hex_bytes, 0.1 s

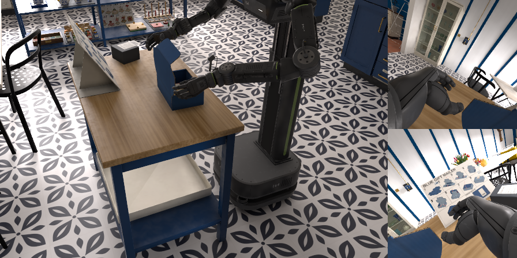R -197 698 1643, -32 38 -87, -94 0 35, 37, tips 12 15 104, 18 65 105, 3 64 105, -11 65 102, -23 67 92. L -58 699 1254, -80 38 47, 50 -1 86, 38, tips 12 -14 105, 18 -65 105, 3 -65 105, -11 -65 102, -23 -66 92. Base. Camera 1651, 0 59 81, 100 0 0

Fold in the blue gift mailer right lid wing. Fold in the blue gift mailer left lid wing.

800800800800800800889800800800800800800800800800800800800800800800800800800800800800885800800800800800800800800800800800800800800800800800800
